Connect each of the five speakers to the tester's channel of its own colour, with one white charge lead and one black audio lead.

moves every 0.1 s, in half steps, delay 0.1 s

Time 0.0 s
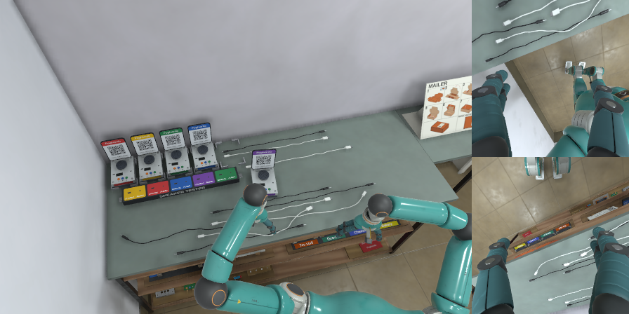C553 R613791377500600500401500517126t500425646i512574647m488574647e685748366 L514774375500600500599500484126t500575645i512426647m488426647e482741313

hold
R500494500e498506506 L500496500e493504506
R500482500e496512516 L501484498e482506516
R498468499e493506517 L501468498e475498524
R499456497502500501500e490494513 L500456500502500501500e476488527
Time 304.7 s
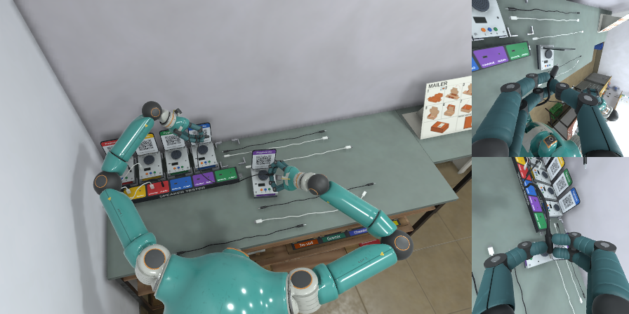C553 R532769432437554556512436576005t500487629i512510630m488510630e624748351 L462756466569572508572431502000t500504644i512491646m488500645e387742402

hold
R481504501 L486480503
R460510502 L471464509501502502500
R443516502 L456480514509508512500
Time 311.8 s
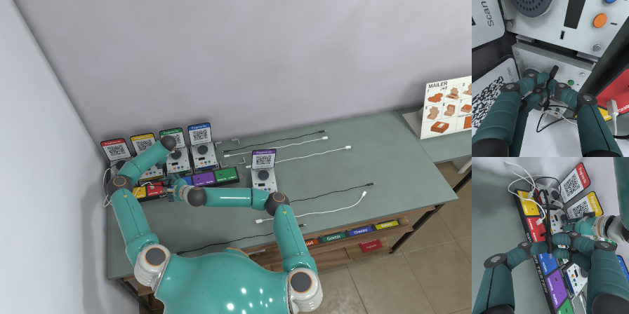C553 R425798437437554555512436576005t500487629i512510630m488510630e536772398 L399826484457588520530534411000t500503644i512490647m488501644e392759407

Lt500491494i500511495m500504497
Lt500506499i500499498m500490500
Lt500517502i500491500m500481502
L500504500t500518502i500489500m500479502
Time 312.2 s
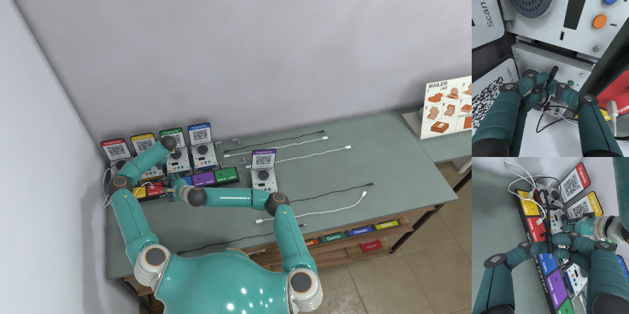C553 R425799437437554555512436576005t500487629i512510630m488510630e536772398 L399826484457588520530534411000t500508643i512488646m488494644e392759407

Lt500518503i500489501
Lt500507501i500495501m500493501
Lt500501500i500499500
hold
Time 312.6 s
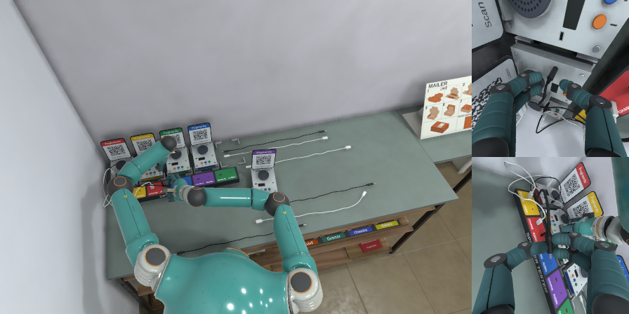C553 R425799437437554555512436576005t500487629i512510630m488510630e536772398 L399826484457588520529534411026t500522646i512479647m488479647e392759407

Lm500501500
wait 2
L501492502
L503480503
L510468505
L520464507
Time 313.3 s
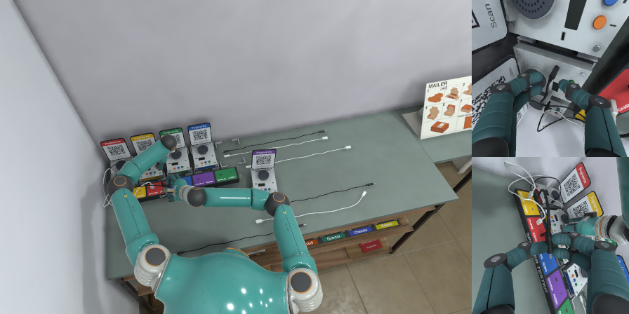C553 R425799437437554555512436576005t500487629i512510630m488510630e536772398 L400824484457588520529534411024t500521645i512480646m488480647e392758407

L528460513
L533456515t500497500i500503500m500503500
L528444513501498497500t500495498i500504499m500504499
L520436507502496495500t500497500i500503500m500503500
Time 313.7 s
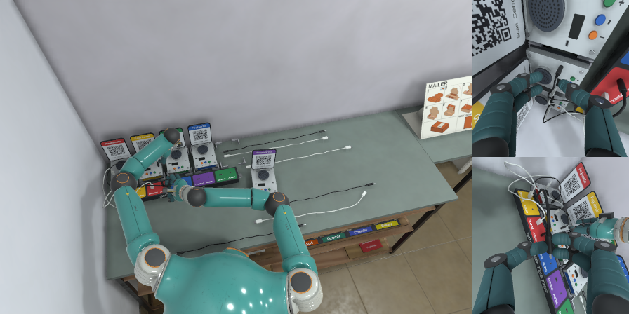C553 R425799437437554555512436576005t500487629i512510630m488510630e536772398 L405815487458588520529534411023t500521645i512480646m488480647e397755409

L510440503505488485500t500493498i500505499m500505499
L502454499505482474500t500500501i500500501m500500501
L497462497506478470500t500495499i500504499m500504499
L499462496506478470500t500503501i500498500m500498500
